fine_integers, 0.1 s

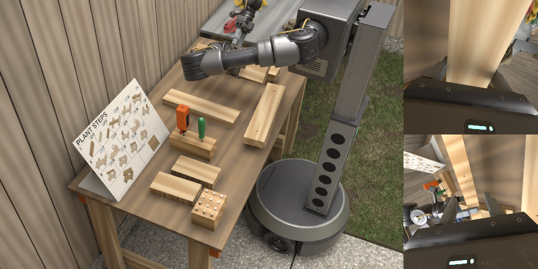R 463 -73 235, 0 70 -72, -3 -72 -70, 60. L 400 -1 169, 0 -71 -71, 0 -71 71, 89. Base. Camera -242 1530 1338, 35 -62 -70, -87 -49 0
46279,-7266,23518,-23718,402,191,5978,39974,-57,16947,23582,33,-54,8883,0,0,0

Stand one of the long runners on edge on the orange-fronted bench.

46037,-6866,23685,-23617,-36,30,5978,39965,-28,17119,23557,-22,85,7300,2,0,4
